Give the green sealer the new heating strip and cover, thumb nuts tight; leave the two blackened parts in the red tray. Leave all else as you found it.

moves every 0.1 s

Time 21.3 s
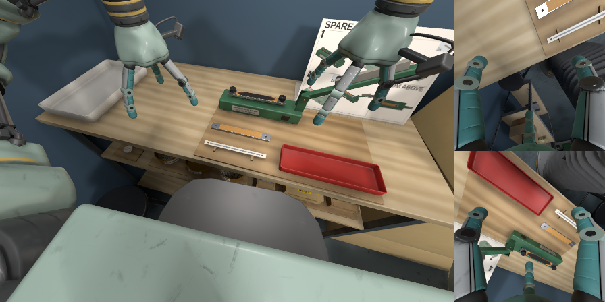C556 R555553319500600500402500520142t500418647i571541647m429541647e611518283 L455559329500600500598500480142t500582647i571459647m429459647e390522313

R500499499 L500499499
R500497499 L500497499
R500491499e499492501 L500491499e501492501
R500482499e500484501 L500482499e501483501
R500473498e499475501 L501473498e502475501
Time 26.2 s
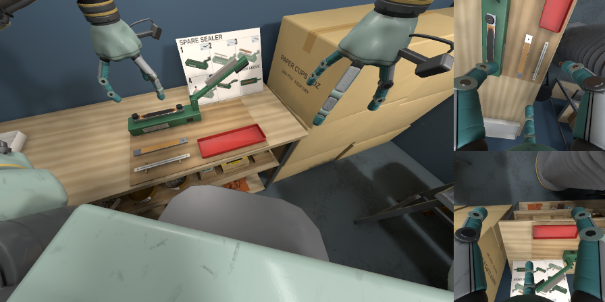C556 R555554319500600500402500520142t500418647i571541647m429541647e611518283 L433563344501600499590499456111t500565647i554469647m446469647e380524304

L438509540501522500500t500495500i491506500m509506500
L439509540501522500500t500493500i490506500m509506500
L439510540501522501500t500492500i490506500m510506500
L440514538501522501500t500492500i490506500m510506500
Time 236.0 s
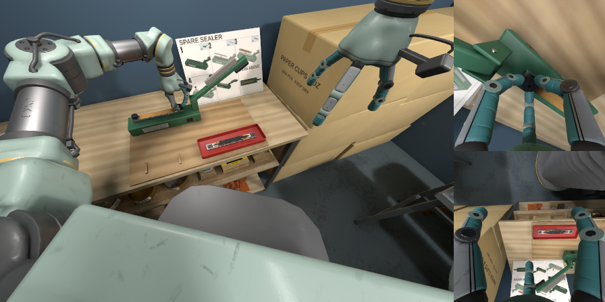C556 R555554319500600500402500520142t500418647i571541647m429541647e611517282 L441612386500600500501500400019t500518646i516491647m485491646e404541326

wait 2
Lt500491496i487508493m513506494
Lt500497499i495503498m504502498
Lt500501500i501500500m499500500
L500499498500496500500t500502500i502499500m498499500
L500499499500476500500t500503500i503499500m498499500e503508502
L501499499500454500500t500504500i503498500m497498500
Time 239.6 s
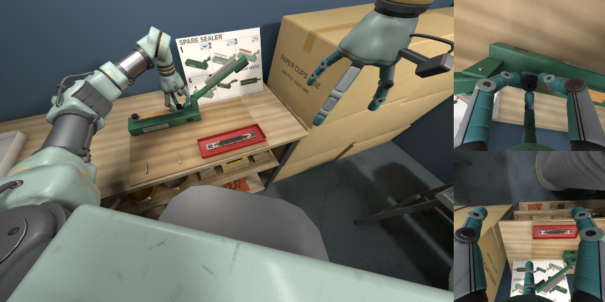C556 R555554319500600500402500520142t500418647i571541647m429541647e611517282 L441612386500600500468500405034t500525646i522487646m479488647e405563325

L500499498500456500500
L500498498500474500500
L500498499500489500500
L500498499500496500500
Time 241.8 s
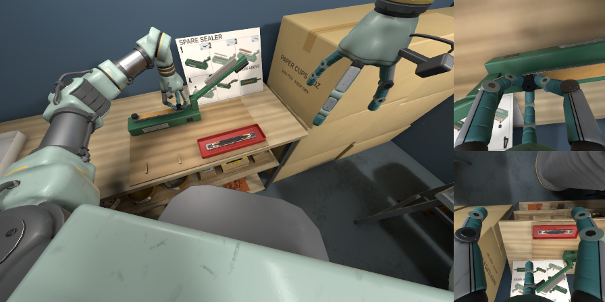C556 R555554319500600500402500520142t500418647i571541647m429541647e611517282 L441612386500600500417500445020t500518646i516490646m484492646e404560325

L500498498500570500500t500490495i486509492m516508491
L500498498500570500500t500489495i486510492m517508491
L500498498500570500500
L500498498500570500500
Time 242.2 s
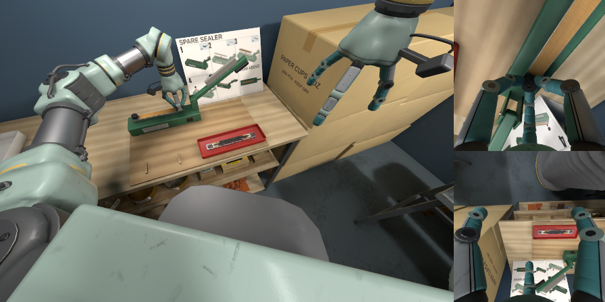C556 R555554319500600500402500520142t500418647i571541647m429541647e611517282 L441612386500600500403500526020t500518645i515490646m484492646e403556325

L500498498501570500500
L500498498501570500500
L500498499500570500500
L500498499500570500500
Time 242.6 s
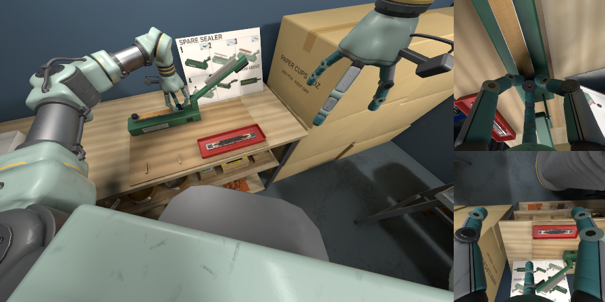C556 R555554319500600500402500520142t500418647i571541647m429541647e611517282 L441612386500600500456500590020t500518646i515490646m484492646e403552325

L500498499500570500500
L500498499501570500500
L500498499501570500500
L500498499500571500500
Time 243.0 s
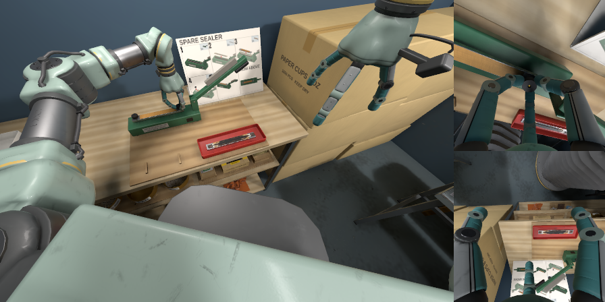C556 R555554319500600500402500520142t500418647i571541647m429541647e611517282 L441612386500600500538500593020t500518646i515490646m484492646e403549326

L500498499500571500500
L500498499500570500500
L500498499501570500500
L500498499501570500500
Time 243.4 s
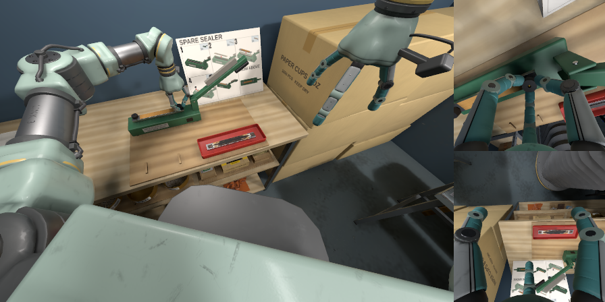C556 R555554319500600500402500520142t500418647i571541647m429541647e611517282 L441612386500600500595500533020t500518646i515490646m484492646e403546326

L500498499500570500500i487510492m518507490
L500498499500570500500
L500498499500570500500
L500498499500570500500
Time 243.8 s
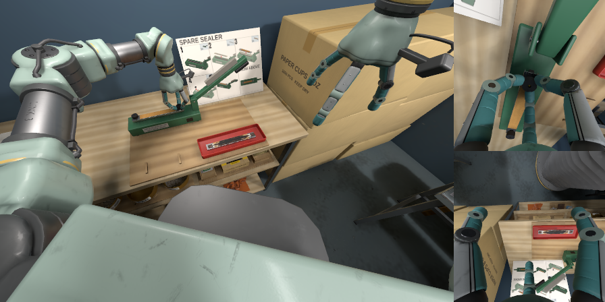C556 R555554319500600500402500520142t500418647i571541647m429541647e611517282 L441612386500600500587500451020t500518646i516491646m485492646e404543326

L501498499500570500500
L501498498500571500500
L501498498500567500500
L501498498500547500500
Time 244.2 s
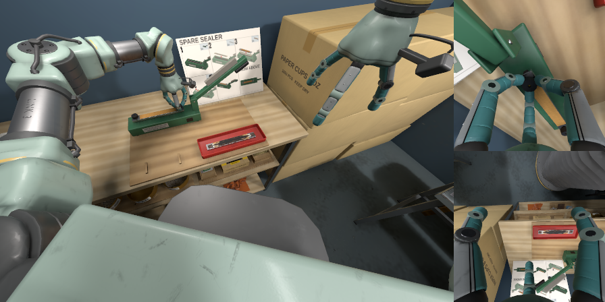C556 R555554319500600500402500520142t500418647i571541647m429541647e611517282 L441612386500600500521500402020t500518646i516491646m485492646e404541326

L501498498500524500500
Lt500493497i491507496m512504495
hold
hold
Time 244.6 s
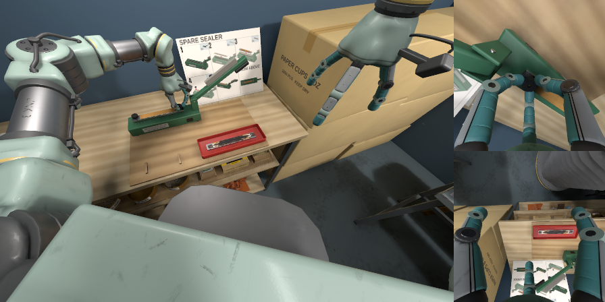C556 R555554319500600500402500520142t500418647i571541647m429541647e611517282 L441612386500600500500500400020t500518646i516491646m485491646e404541326

Lt500494498i493505496m509504496
Lt500498500i497502499m503502499
Lt500501500i501500500m499500500
L501499498500496500500t500502500i502499500m498499500
L500499499500476500500t500503499i503499499m498498499
L500499499500454500500t500504500i503498500m497498500
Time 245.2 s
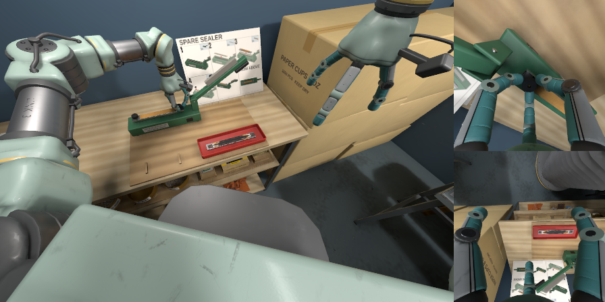C556 R555554319500600500402500520142t500418647i571541647m429541647e611517282 L441612386500600500508500400025t500521646i518490646m482490647e404541326

L500498499500437500500t500502500m498499500e502511502
L500498498500432500500t500502500i502499500m497498500
L500499498500430500500
L500499499500430500500t500502500i501499500m498499500
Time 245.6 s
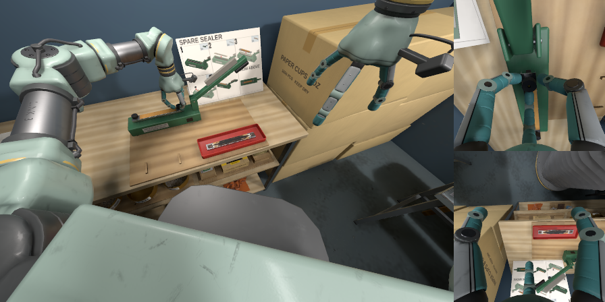C556 R555554319500600500402500520142t500418647i571541647m429541647e611517282 L441612386500600500576500435031t500524646i521488646m480488646e404544326

L500499499500430500500
L500498499500430500500
L500498498500430500500
L500499498500430501500
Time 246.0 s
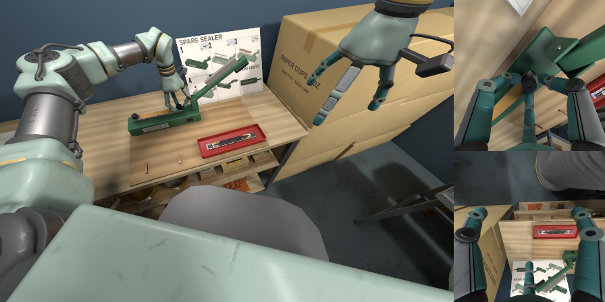C556 R555554319500600500402500520142t500418647i571541647m429541647e611517282 L441612386500600500599500514033t500525646i521488646m479488646e403546326

L500499498500430501500
L500498499500430500500
L500498499500429500500
L500498499500429500500
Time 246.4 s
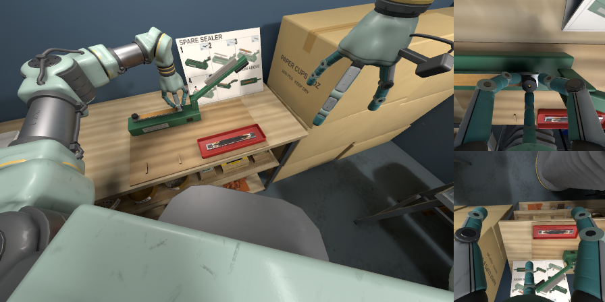C556 R555554319500600500402500520142t500418647i571541647m429541647e611517282 L441612386500600500555500584033t500525646i521488646m479488646e403549326

L501498498500430500500
L501499498500430501500
L500499498500430501500
L501498499500430500500
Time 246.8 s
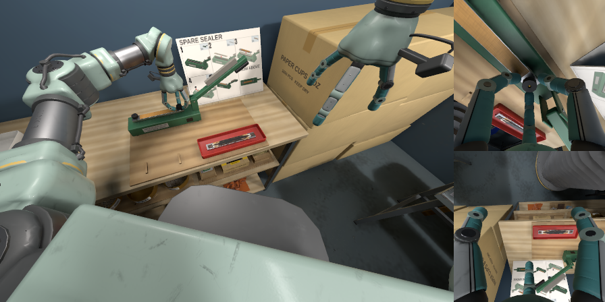C556 R555554319500600500402500520142t500418647i571541647m429541647e611517282 L441612386500600500473500596033t500525646i521488646m479488646e403551326

L500499499500430500500
L500499498500430500500
L500499498500430500500e504514501
L501498498500430500500
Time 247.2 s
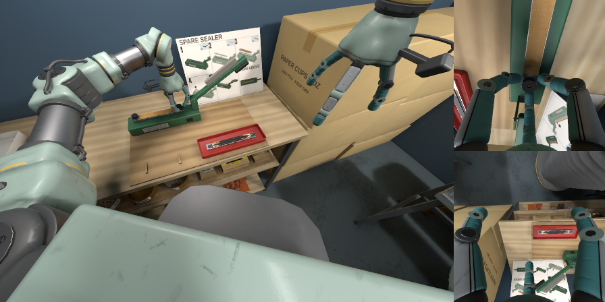C556 R555554319500600500402500520142t500418647i571541647m429541647e611517282 L441612386500600500410500544033t500525646i521488646m479488646e403555325

L501498499500430500500
L501498499500430500500
L500499499500430500500
L500499498500430500500
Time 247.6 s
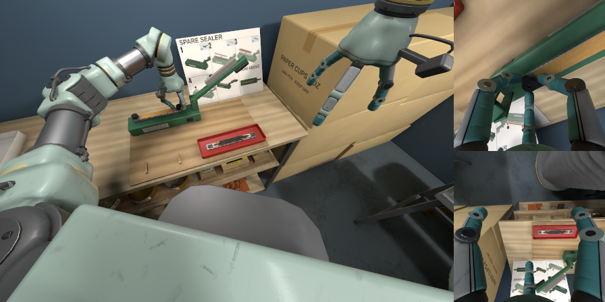C556 R555554319500600500402500520142t500418647i571541647m429541647e611517282 L441612386500600500408500461033t500525646i521488646m479488646e403559325

L500499498500430500500
L500498499500430500500
L500498499500433500500
L501498499500439500500e509513502
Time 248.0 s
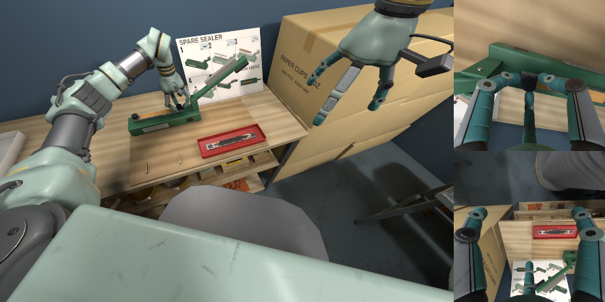C556 R555554319500600500402500520142t500418647i571541647m429541647e611517282 L441612386500600500467500405033t500525646i521488646m479488646e404563325

L501499498500456500500
L500499498500474500500
L500499498500489500500
L500498499500496500500
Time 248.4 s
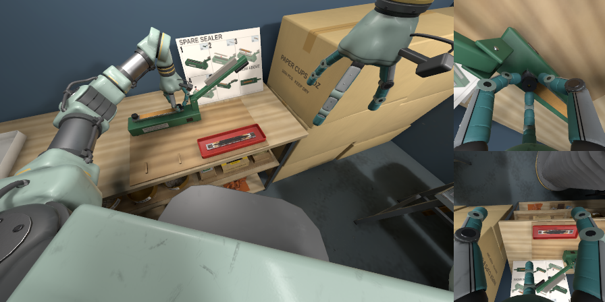C556 R555553319500600500402500520142t500418647i571541647m429541647e611517282 L441612386500600500508500400033t500525646i521488646m479488646e405566325

hold
hold
hold
Lt500496500i497502500m504502500
hold
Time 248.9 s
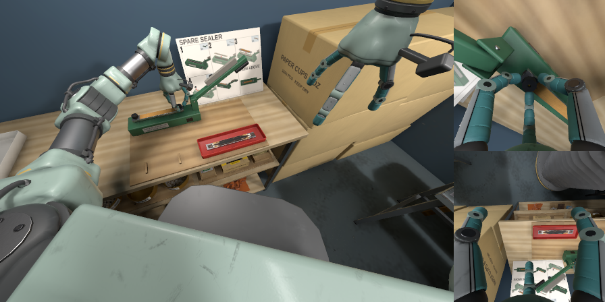C556 R555553319500600500402500520142t500418647i571541647m429541647e611517282 L441612386500600500509500400032t500524646i521488646m479488647e406567325

Li496502500m504502500
Lt500496500i496502500m504503500
Li496502500m504503500
Lt500496500i501500500m504503500
Lt500498499i496502498m504502498
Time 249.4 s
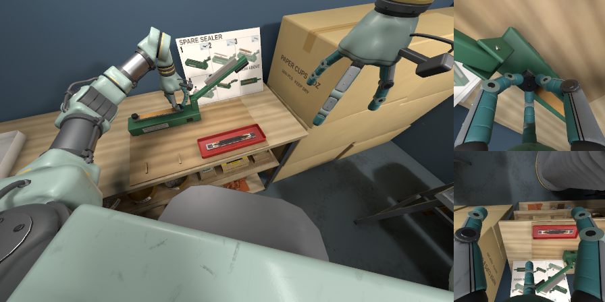C556 R555553319500600500402500520142t500418647i571541647m429541647e611517282 L441612386500600500509500400023t500519647i518490647m484491647e406566325

L500499498500504500500t500493497i490506495m510506494
L501499499500524500500t500492496i487507494m511507493
L501498499500547500500i488507494
L500498498500563500500i490507495
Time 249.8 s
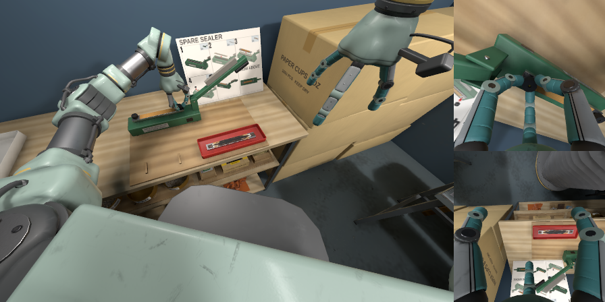C556 R555553319500600500402500520142t500418647i571541647m429541647e611517282 L441612386500600500475500403020t500519646i515490646m484492646e405565325

L500498498501568500500m512504494
L500498498501569500500m513504494
L500498498500570500500t500492496i490508494m514505493
L500498498500570500500t500490495i488509493m515506492
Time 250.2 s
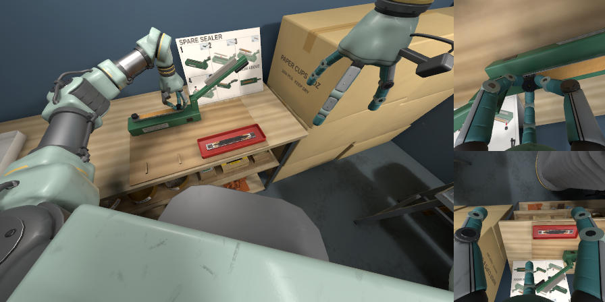C556 R555553319500600500402500520142t500418647i571541647m429541647e611517282 L441612386500600500411500454020t500518646i515490646m484492646e404561325

L500498499500570500500t500489495i486510492m517507491
L500498499500570500500
L500498498500570500500t500490495
L500498498501570500500
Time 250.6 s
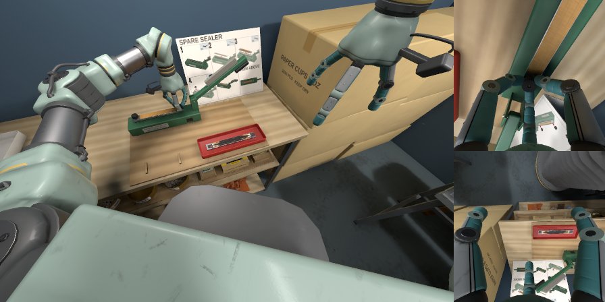C556 R555553319500600500402500520142t500418647i571541647m429541647e611517282 L441612386500600500407500536020t500518645i515490646m484491646e403556325

L500498498501570500500
L500498498500570500500
L500498499500570500500
L500498499500570500500
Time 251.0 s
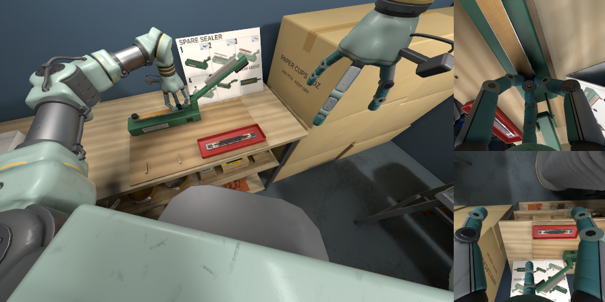C556 R555553319500600500402500520142t500418647i571541647m429541647e611517282 L441612386500600500465501594020t500518645i515490646m484492646e403552325

L500498499500570500500
L500498499501570500500i487511492
L500498499500570500500
L500498499500570500500
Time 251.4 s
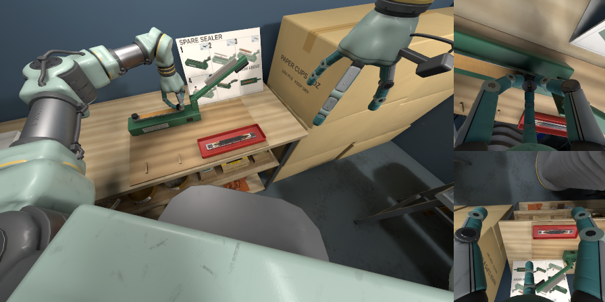C556 R555553319500600500402500520142t500418647i571541647m429541647e611517282 L441612386500600499547501588020t500518645i515491646m485491646e403549326

L500498499500571500500
L500498499500571499500
L500498499500570499500
L500498499501570500500
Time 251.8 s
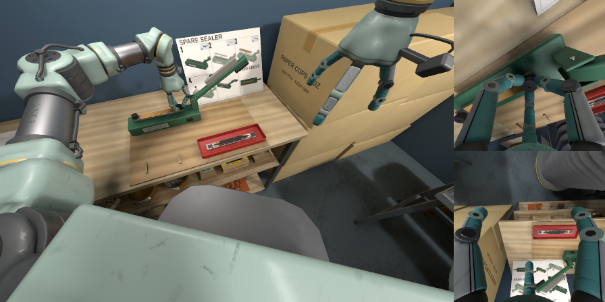C556 R555553319500600500402500520142t500418647i571541647m429541647e611517282 L441612386500600499597500522020t500518645i515491646m485491646e403546326

L500498499501570500500
L500498498501570500500
L500498499500570500500
L501498498500570500500
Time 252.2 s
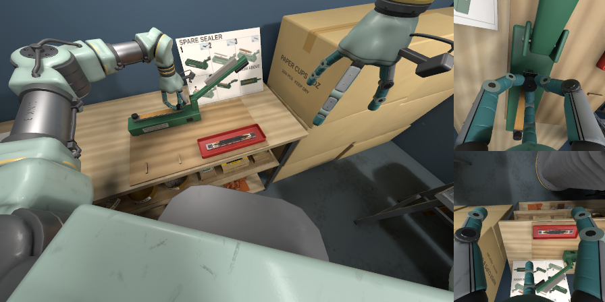C556 R555553319500600500402500520142t500418647i571541647m429541647e611517282 L441612386500600500581500442020t500519645i516491646m485492646e403544326

L501498499500570500500
L501498498500570500500
L501498498500567500500
L501498498500547500500
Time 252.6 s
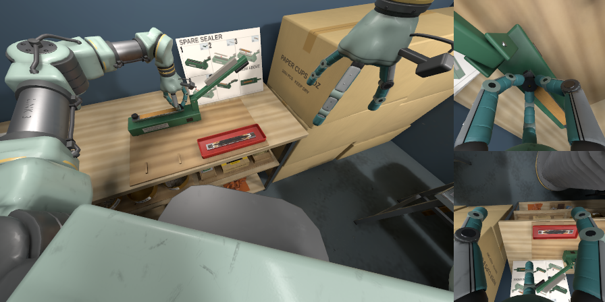C556 R555553319500600500402500520142t500418647i571541647m429541647e611517282 L441612386500600500513500401020t500518645i516491646m485492646e404541326

L500498498500524500500
hold
L500498498500502500500
hold
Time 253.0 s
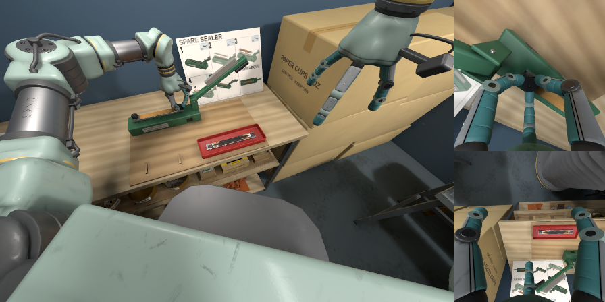C556 R555553319500600500402500520142t500418647i571541647m429541647e611517282 L441612386500600500500500400020t500518645i516491646m485492646e404541326

hold
Lt500492496i490507494m512505494
Lt500497499i496503498m504502498
Lt500501500i501500500m499500500
L501498498500495500500t500502500i502499500m498499500
L501498498500475500500t500503500i502499500m498498500
L501498498500452500500t500503500i502499500m498499500
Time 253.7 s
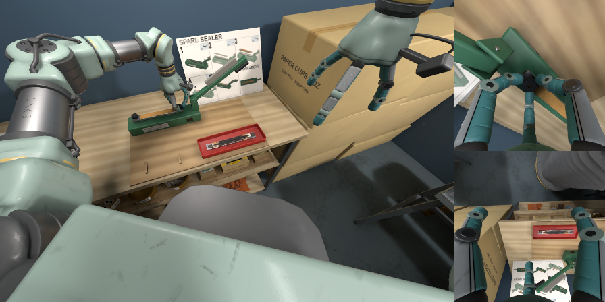C556 R555553319500600500402500520142t500418647i571541647m429541647e611517282 L441612386500600500516500401026t500521646i518490646m482489646e404541326

L500498499500435500500t500501500e503511503
L500499499500429500500
L500499499500427500500t500501500i502499500m498499500
L500499498500426500500t500502501m497498500
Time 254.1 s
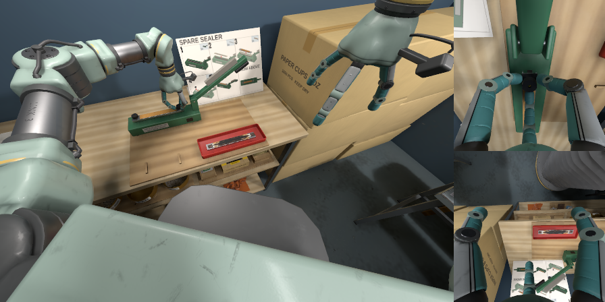C556 R555554319500600500402500520142t500418647i571541647m429541647e611517282 L441612386500600500578500438028t500522646i520489646m481489646e403544326

L500499498500426500500i502499500
L500499498500427500500
L500498499500430500500t500501500
L500498499500436500500
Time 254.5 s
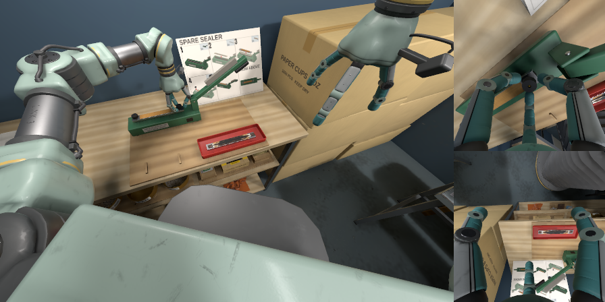C556 R555554319500600500402500520142t500418647i571541647m429541647e611517282 L441612386500600500595500530033t500524646i521488646m478488646e403546326

L500498499500454500500
L500498498500473500500
L500499498500488500500
hold
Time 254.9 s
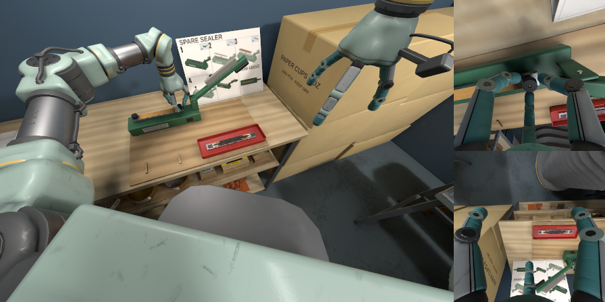C556 R555554319500600500402500520142t500418647i571541647m429541647e611517282 L441612386500600500580500560033t500525646i522488646m478488646e403548326

hold
hold
Lt500496500i497502500m503502500
Li496502500m504502500
Lt500496500
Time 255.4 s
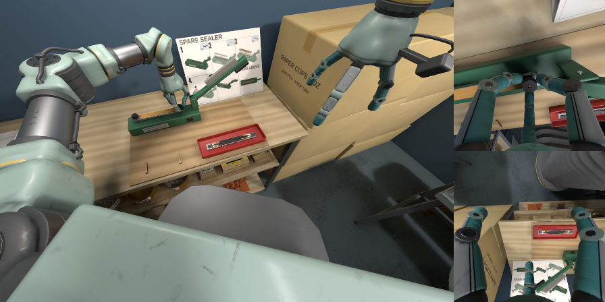C556 R555554319500600500402500520142t500418647i571541647m429541647e611517282 L441612386500600500580500560027t500521646i519489646m481489646e403548326

L501498498t500496500i496502500m504502500
Lt500496500i496502500m504502500
Lt500501500i496502500m504502500
Lt500497499i497502499m503502499
L500499499500503500500t500492496i491505495m509505495
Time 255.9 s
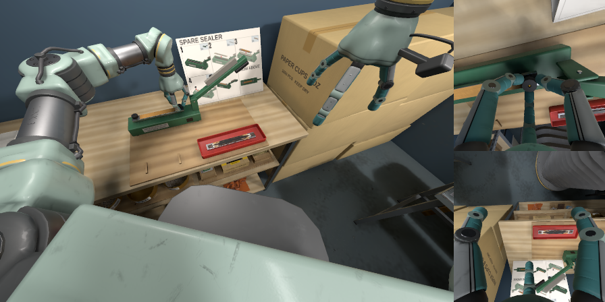C556 R555554319500600500402500520142t500418647i571541647m429541647e611517282 L441612386500600500580500560023t500520647i517491647m484490647e403548326

L501499499500516500500t500487494i485508491m514509491
L501499499500530500500t500486494i484509491m515509491
L501498498500541500500t500488495
L500498498500545500500i486510492
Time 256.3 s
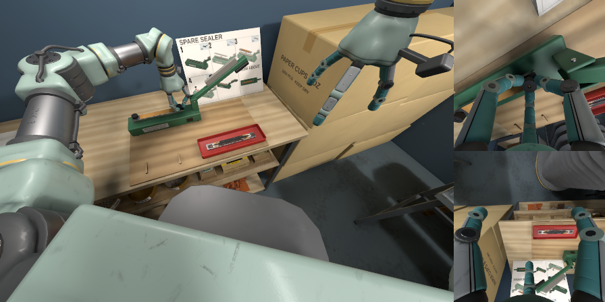C556 R555554319500600500402500520142t500418647i571541647m429541647e611517282 L441612386500600500596500528020t500518646i515490646m484492646e403547326

L500498498501545500500
L500498498501545500500
L500498498500545500500
L501498498500546500500
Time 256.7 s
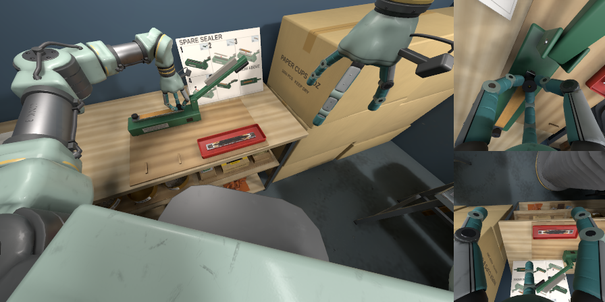C556 R555554319500600500402500520142t500418647i571541647m429541647e611517282 L441612386500600500597500474020t500518646i515490646m484492646e403545325

L501498498500546500500
L501498498500546500500i487511492m516506492
L500498498500545500500
L500498498500545500500
